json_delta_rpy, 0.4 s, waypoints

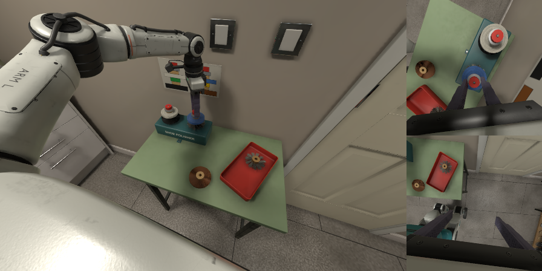R 320 -312 373, 0 0 -100, 0 -100 0, 128. L 596 252 164, 0 0 -100, 79 61 0, 39. Base. Head 22 48. Camera 143 30 546, 62 25 -74, 38 -93 0

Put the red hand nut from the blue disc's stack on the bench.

{"left": {"position": {"x": 0.0, "y": 0.3, "z": 0.4}, "rotation": {"roll": 0.1, "pitch": -0.1, "yaw": -48.9}}, "base": {"forward": -0.2, "left": 0.0, "turn_left": 0.0}}
